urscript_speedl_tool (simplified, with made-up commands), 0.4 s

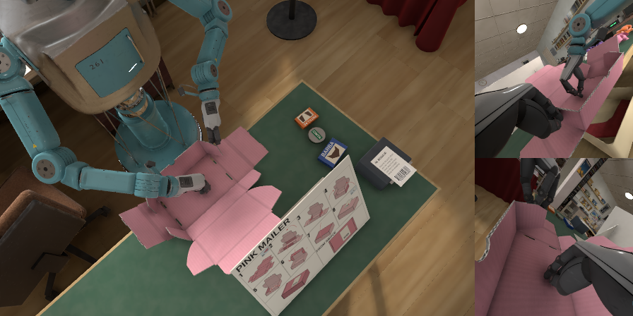R -221 1133 353, 10 100 2, 97 -10 22, 0, tips 14 51 118, 23 48 124, 4 47 124. L -176 1083 502, -2 90 -44, -29 42 86, 0, tips 11 -42 122, 21 -49 125, 3 -50 126. Base. Camera 1949, -8 92 37, 100 9 0

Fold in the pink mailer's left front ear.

right: speedl(in_tool([0.000, 0.000, 0.000, 0.00, 0.00, 0.00]), a=5)
right: rq_move(255)
right: set_thumb([-0.002, -0.002, 0.000])
right: set_index([0.004, 0.004, 0.001])
right: set_middle([-0.003, 0.001, 0.001])
left: speedl(in_tool([0.081, -0.031, 0.011, -0.16, -0.06, 0.53]), a=5)
left: rq_move(255)
left: set_thumb([0.000, 0.000, 0.000])
left: set_index([0.000, 0.000, 0.000])
left: set_middle([0.000, 0.000, 0.000])
set_base([0.000, 0.000, 0.000])
